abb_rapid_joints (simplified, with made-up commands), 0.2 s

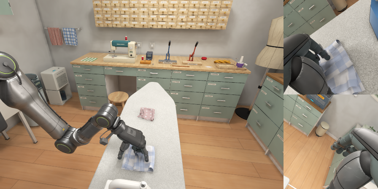R joints 121 7 35 13 -115 27, 708 44 1567, 0 0 -100, 100 0 0, 114, tips 18 -13 147, 25 124 148, 5 125 149, -15 125 145, -33 123 122. L joints 19 8 120 3 -103 11, 599 261 898, -2 0 -100, -100 -7 2, 75, tips 18 11 147, 18 -113 150, 8 -52 89, -12 -48 79, -26 -47 71. Torso joints 772. Camera 686 -169 1469, -11 87 -48, 99 14 1
T_ROB_R: MoveAbsJ [121.0,6.5,35.4,13.3,-115.0,27.0], v10, fine, tool0;
T_ROB_R: g_MoveTo 114.2;
T_ROB_R: Set_thumb [17.7,-12.7,147.0];
T_ROB_R: Set_index [25.1,124.1,148.4];
T_ROB_R: Set_middle [4.7,124.6,149.1];
T_ROB_R: Set_ring [-14.9,125.1,144.7];
T_ROB_R: Set_little [-33.4,122.9,122.4];
T_ROB_L: MoveAbsJ [19.2,7.9,119.9,2.6,-102.7,11.3], v10, fine, tool0;
T_ROB_L: g_MoveTo 75.2;
T_ROB_L: Set_thumb [17.7,10.7,147.3];
T_ROB_L: Set_index [18.1,-112.7,150.4];
T_ROB_L: Set_middle [7.8,-52.0,88.6];
T_ROB_L: Set_ring [-11.6,-48.0,78.9];
T_ROB_L: Set_little [-25.6,-46.5,70.7];
Set_torso [771.6];

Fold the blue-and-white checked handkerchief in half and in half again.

T_ROB_R: MoveAbsJ [121.0,6.6,35.3,13.3,-114.9,27.0], v10, fine, tool0;
T_ROB_L: MoveAbsJ [20.5,8.6,120.5,3.4,-105.3,11.9], v30, fine, tool0;
T_ROB_L: g_MoveTo 72.2;
T_ROB_L: Set_thumb [17.6,10.1,147.3];
T_ROB_L: Set_index [18.8,-107.1,151.2];
T_ROB_L: Set_middle [7.8,-51.9,88.6];
T_ROB_L: Set_little [-25.1,-46.7,70.5];
